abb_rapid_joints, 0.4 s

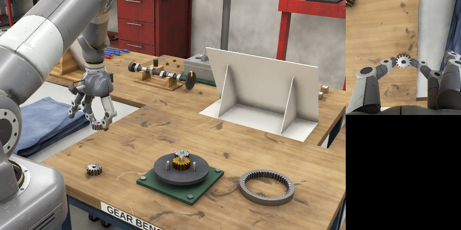R joints -4 62 33 72 -53 66 -52, 686 259 916, 0 0 -100, 23 97 0, 33, tips 0 -29 175, 30 108 170, 0 27 178, -30 108 169. Torso joints 846. Base. Camera -283 -513 1500, 81 42 -42, 46 -89 1
MoveAbsJ [-3.7,61.8,32.9,72.0,-53.0,65.8,-52.3], vmax, fine, tool0;
g_MoveTo 33.1;
Set_thumb [0.0,-29.0,175.2];
Set_index [30.3,108.0,169.8];
Set_middle [0.0,27.5,177.5];
Set_ring [-30.3,107.8,169.1];
Set_torso [846.3];
Set_base [0.0,0.0,0.0];

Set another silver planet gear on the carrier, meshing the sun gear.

MoveAbsJ [4.7,52.4,35.6,83.0,-51.7,65.2,-51.7], vmax, fine, tool0;
g_MoveTo 18.6;
Set_thumb [0.0,-3.9,165.4];
Set_index [30.3,99.3,174.5];
Set_middle [0.0,-11.9,159.3];
Set_ring [-30.3,95.5,175.3];
Set_base [0.2,0.0,0.0];
